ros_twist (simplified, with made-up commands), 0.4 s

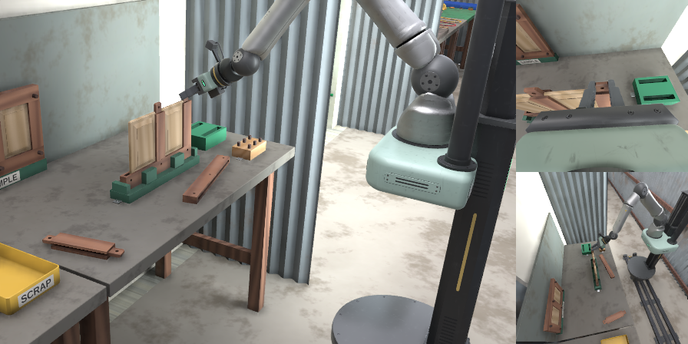R 705 111 223, 83 -1 -55, -1 -100 0, 24. Base. Camera -182 1503 690, 39 -83 -39, -89 -44 6

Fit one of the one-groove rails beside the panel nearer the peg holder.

twist: {linear: {x: 0.000, y: 0.001, z: 0.002}, angular: {x: 0.00, y: 0.01, z: -0.01}}
gripper: {position: 0.036}
cmd_vel: {linear: {x: 0.000, y: 0.000}, angular: {z: 0.000}}
